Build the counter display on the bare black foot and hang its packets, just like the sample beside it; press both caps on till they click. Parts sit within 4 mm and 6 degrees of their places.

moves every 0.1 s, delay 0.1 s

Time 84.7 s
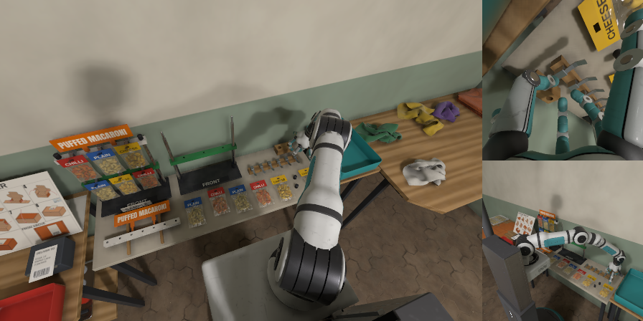C553 R576729442477597508408481466024t500480644i612464630m512516644r488517645l388464630e564611356

Rt500495503i501499499m503504502r498503502l499500499
Ri501500499l496499496
Rl496499496
Rl496499496
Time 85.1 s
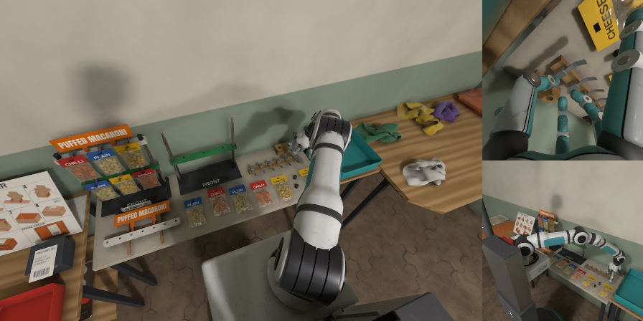C553 R576729442477597508408481466031t500476646i613463629m514518646r487519646l390464632e564611356

R499500499i502500498
R499507500
R498516501i503499497
R498522501
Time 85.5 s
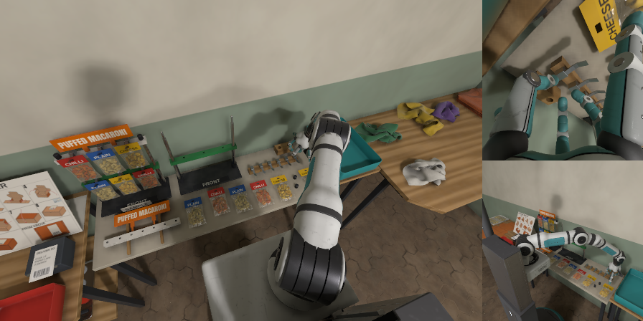C553 R576733442477597508408481466033t500476647i611464631m514519646r486519646l390465632e563615356

R498521502
R499516501
R499511499
R500505499
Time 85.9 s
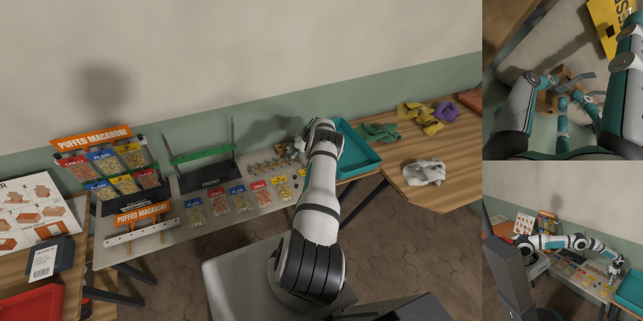C553 R575741443477597508408481466033t500476647i611464631m514519646r486519646l390465632e563624356

R500501499
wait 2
Rt500502500i501499499r501499500l497499497
Rt500505500m498497500r503496500
Rt500508500m496494501r505493500
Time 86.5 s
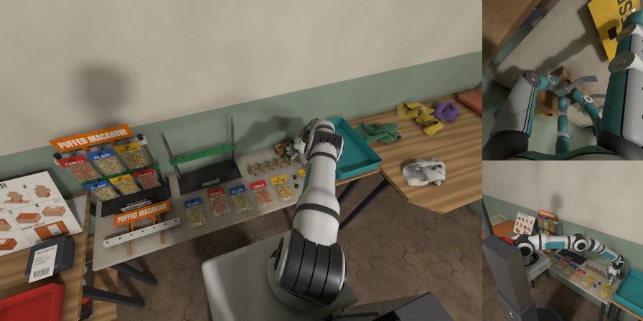C553 R575741443477597508408481466032t500476647i611464630m514519646r486519647l390465632e563625356

Rt500502500i501500499m494492501r506491500
Rt500500499r503496500
Rr503496499
Rt500508497m497496497r502496497l498499498
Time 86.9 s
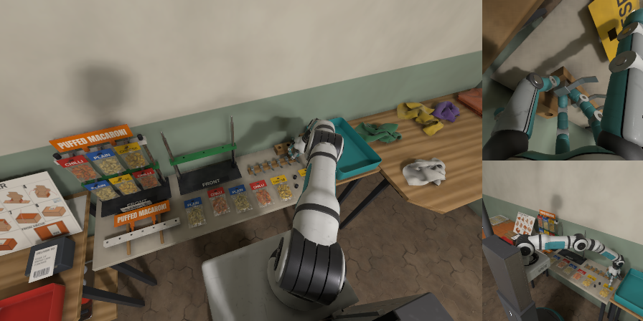C553 R575741443477597509408481466021t500478648i612464630m510513648r491513647l390464632e563625356

Rt500523488i499500500m490486489r510486490l500499500
Rt500537474i497501502m483476477r517476478l502500502
Rt500546458i495502504m478469465r522468465l505502504
Ri495502504l507503506
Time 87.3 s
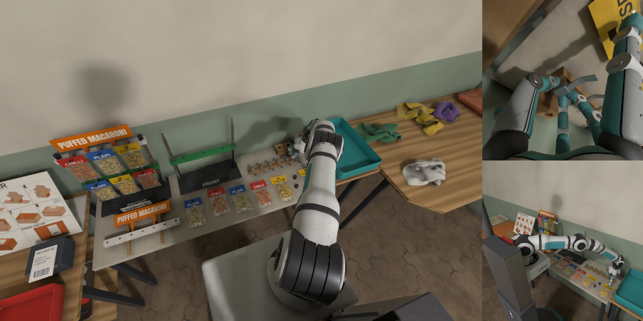C553 R576741443477597509408481466015t500479647i606465635m506511645r494511645l391464633e563625356

Ri497501503m480469467r521468466l506502505
Ri499500501r520469467l506502505
Ri499500500m481469468
Rm482469468r519469467
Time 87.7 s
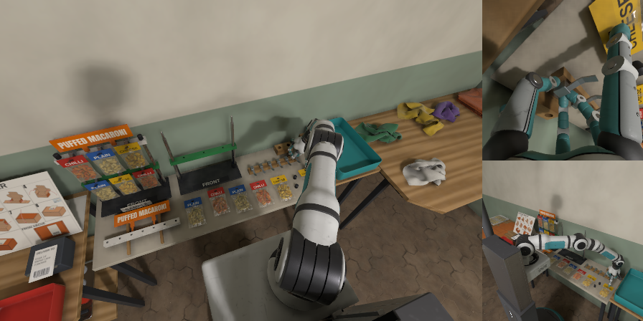C553 R576742443478597509408482466015t500479647i601467639m506511645r494511645l398467639e563624356

Ri499501501
Ri496502503r518469468
Ri495502503m483470468
Ri499500501
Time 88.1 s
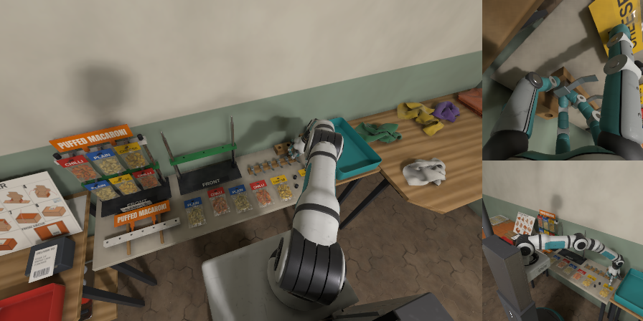C553 R576742443478597509408482466015t500479647i598468641m506510645r494510645l400468640e563624356

Ri500499500r517469468
Ri499500500m484470469
Ri501500499
Rr516470468
Ri498501501m485470469
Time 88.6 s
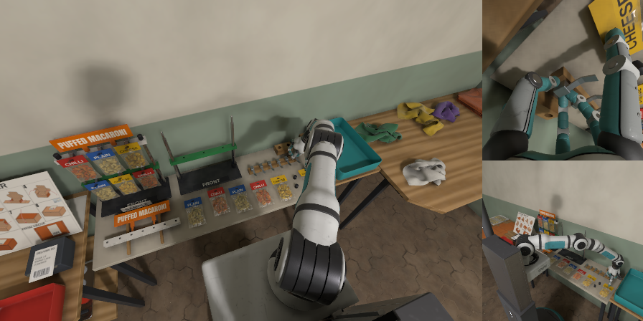C553 R576742443478597509408483466014t500478647i597468641m506510644r494510644l400468640e563624356

hold
Rr515470469
Rt500546458i497501501
Ri498501501m486471470
Ri498501501
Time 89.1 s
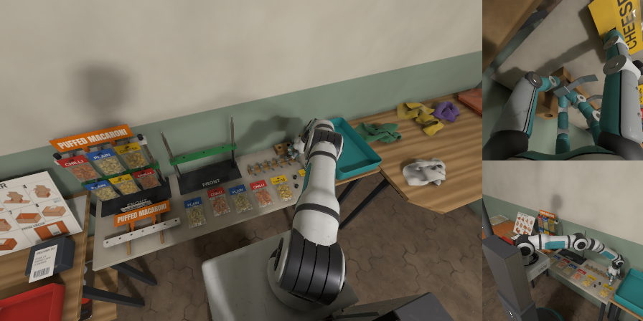C553 R575742443479597509408483466014t500478647i594470643m506510644r494510644l400468640e563624356

Ri497501501r514470469
Rm487471471r514470470
hold
Rr513470470
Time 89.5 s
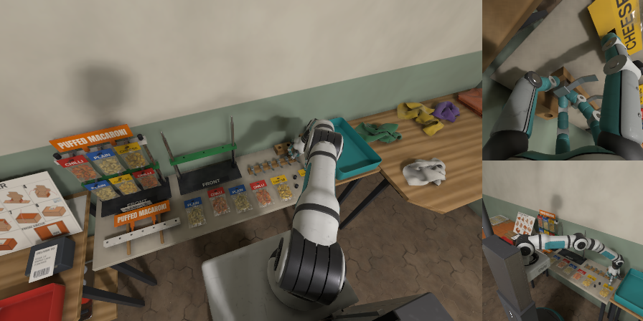C553 R575742443479597509407483466014t500478646i589471645m506510644r494510644l400468640e563624356

Ri499500500
hold
Rm488471471
hold
Rr512470470
hold
hold
Rm489470472r512470471
hold
hold
hold
Rr511470471
hold
hold
Rm489471472
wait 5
Rt500546458r511470472
hold
R499494498
R499486498
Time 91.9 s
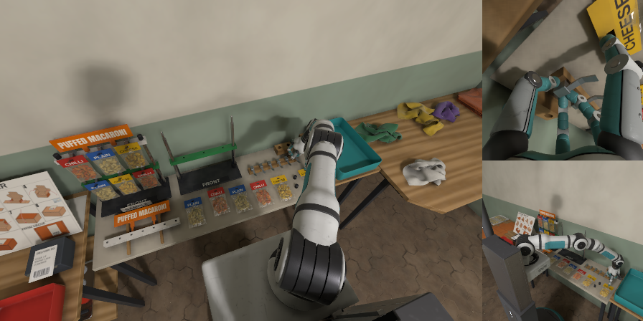C553 R575742443479597509407483466015t500478646i589471645m506510643r494510643l400468640e563624356

R499477498m490471473
R500469498t500547459m488472471r513471470
R501471496t500543463m486473473r514473472
R500484497m485473473r515473472
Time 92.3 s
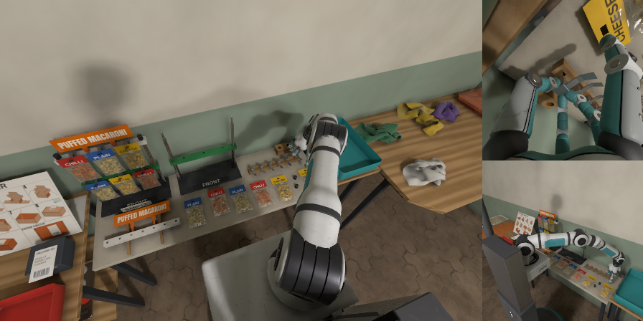C553 R575733443477597509408482466010t500480645i589471645m506508641r494508642l400468640e563616356

R500491499m484473473r516473473
R500495499m483473473
Rr517473473
Rm482473472r518473472
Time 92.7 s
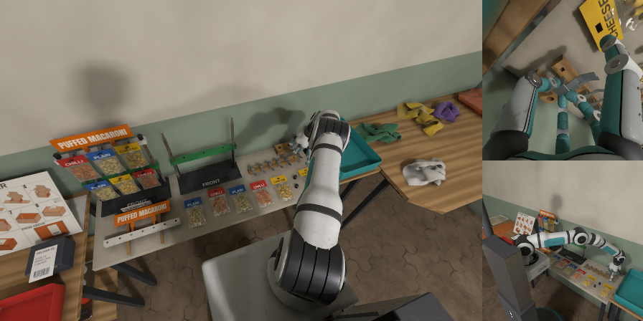C553 R575730442477597509408481466010t500481645i589471645m506508642r495508642l400468640e563613356

hold
Rm481473472l503501501
Rr519472472l504501502
Rl518506509
Rl528509511
Rr519473471l528509510
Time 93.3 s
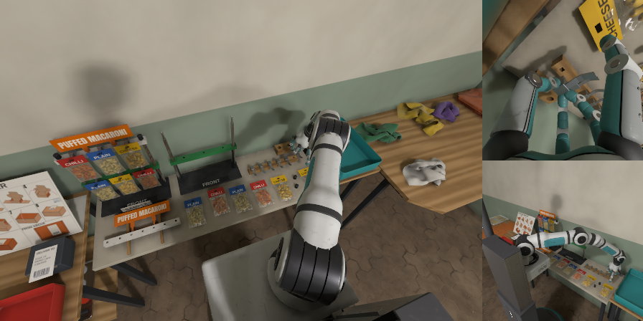C553 R575730442477597508408481466010t500480645i589471645m506507642r495507643l415473648e563613356

Rm480473472l529509507
Rl529509503
Rl529509501
Rl524508498
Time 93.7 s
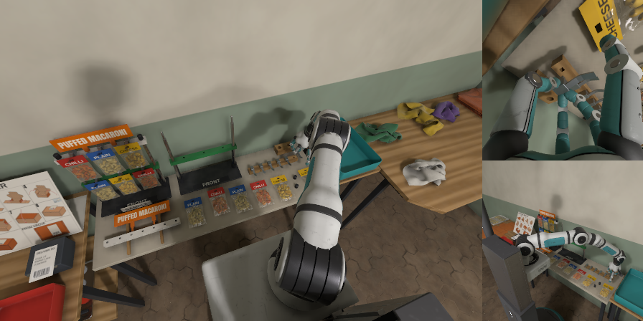C553 R575730442477597508408481466010t500480645i589471645m505507643r495507643l446482654e563613356

Rl518506497
hold
hold
R488494492
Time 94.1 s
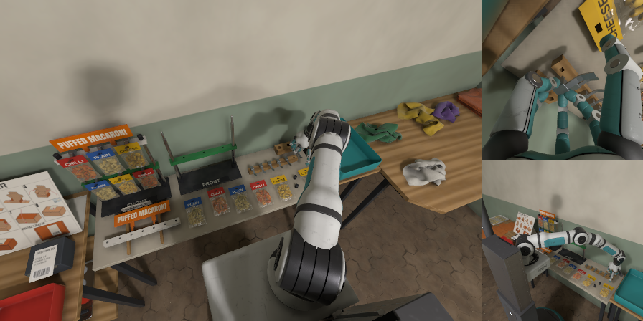C553 R575730442477597508408481466010t500480645i589471645m505507643r495507643l467489652e563613356

R476490484
R465485478
R459484474500500499500
R456482472
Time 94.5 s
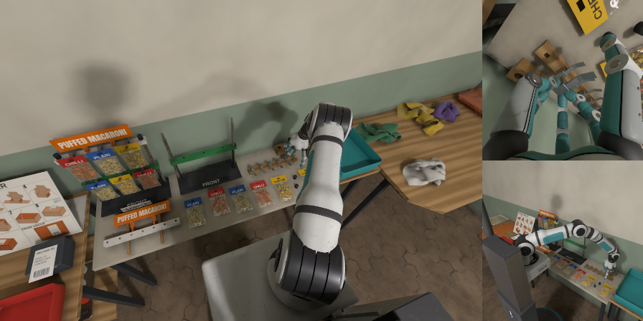C553 R562725434477597509408481466010t500480645i589471645m505507643r495507643l468489651e557595355

R454482471
R454483471500500500500
R454483471
R454483471
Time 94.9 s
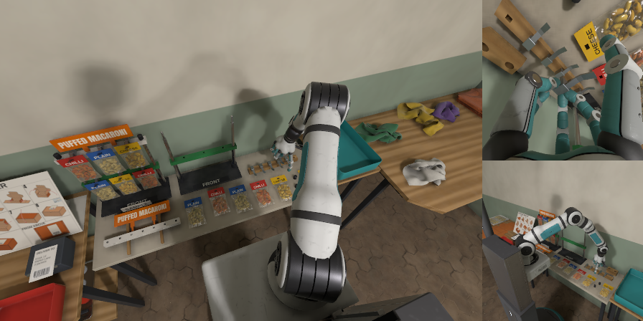C553 R545719423478597509407482467010t500480645i589471645m505507643r495507643l468489651e549582352

R454482471500500499500
R454482473
R453482475
R452483479
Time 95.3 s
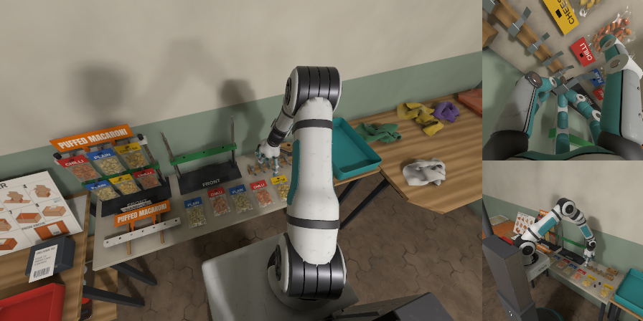C553 R525711411479597510407484467010t500480645i589471645m505507643r495507643l468489651e538569346

R450483483
R449483488500499499500
R448483492
R447483496
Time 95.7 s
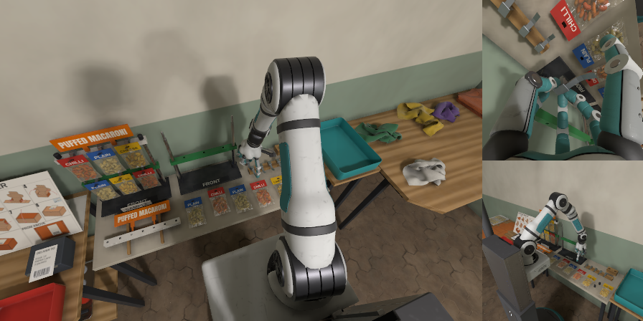C553 R503704404481598510407485466010t500480645i589471645m505507643r495507643l468489651e526561340

R447483500
R448483501500500500500
R448483502
R448483502
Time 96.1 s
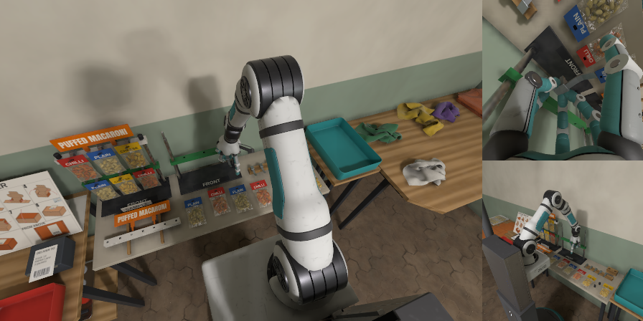C553 R476696404481598510407486466010t500480645i589471645m505507643r495507643l468489651e513559334

R448484502500500500500
R448484502
R448484502
R448483502501500500500
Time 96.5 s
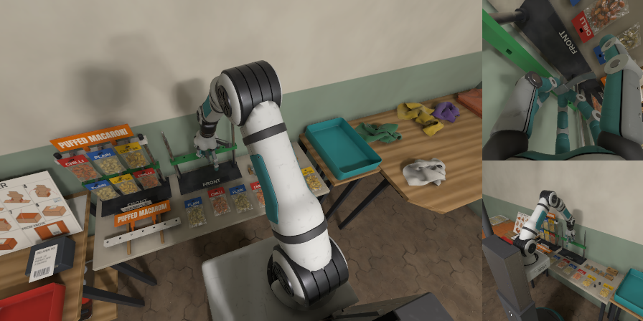C553 R456690405482598510407486466010t500480645i589471645m505507643r495507643l468489651e505560332

R451485502
R459495503
R469505505
R481510505
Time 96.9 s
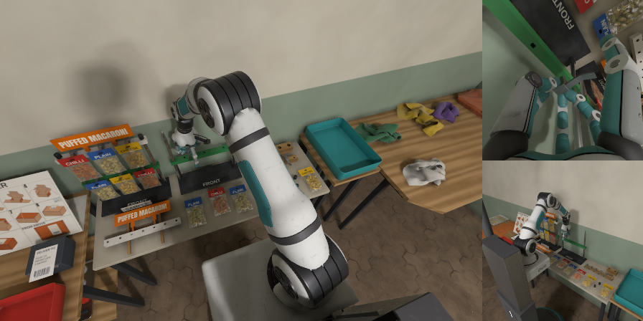C553 R436687406483598510407487466010t500480645i589471645m505507643r495507643l468489651e496565331

R490509504
R496505502
hold
hold
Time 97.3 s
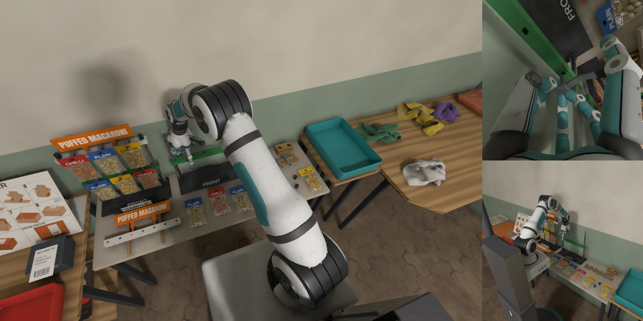C553 R431690407482598510407487466010t500480645i589471645m505507643r495507643l468489651e492571333

hold
hold
R502499499
R503499500
R503499500
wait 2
